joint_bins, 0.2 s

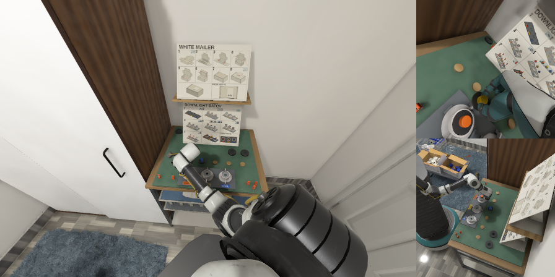R joints 16 8 85 -12 -70 34, 523 -343 85, 1 0 -100, 84 -54 1, 6, tips 15 32 124, 17 61 126, 6 44 64, -10 41 57, -22 40 52. Torso joints 444. Base. Head -43 42. Camera 53 -61 754, 54 -50 -67, -68 -73 0

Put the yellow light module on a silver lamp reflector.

102 140 160 136 117 139 0 129 127 129 128 128 128 128 128 128 128 129 127 128 129 127 128 128 128 128 128 128
